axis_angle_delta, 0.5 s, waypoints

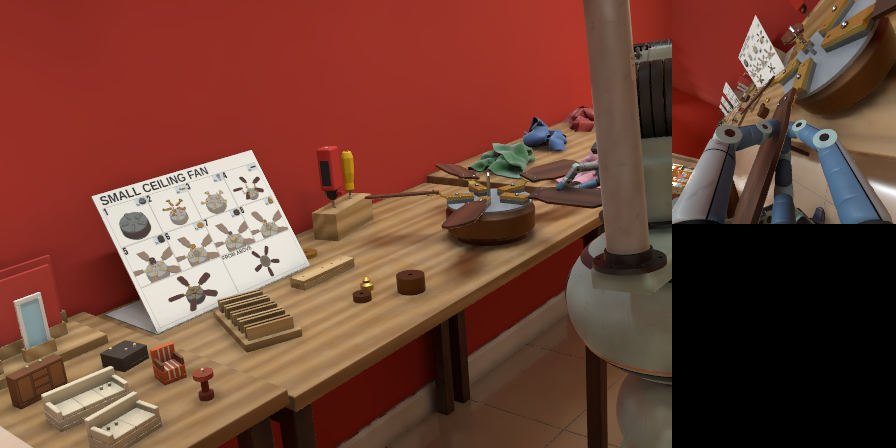R 360 -430 115, 70 69 -21, -5 -24 -97, 0, tips 0 -14 145, 4 2 145, -5 2 143. Base. Camera -493 1152 617, 68 -68 -29, -73 -68 -11

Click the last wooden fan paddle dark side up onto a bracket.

position: 0.0 0.1 0.2; rotation: -0.60 0.80 -0.08 0.3; gripper: 0.4; thumb: 0.0 1.0 -0.5; index: -0.7 -0.4 -0.6; middle: 0.7 -0.4 -0.6
base: 0.0 0.0 0.0
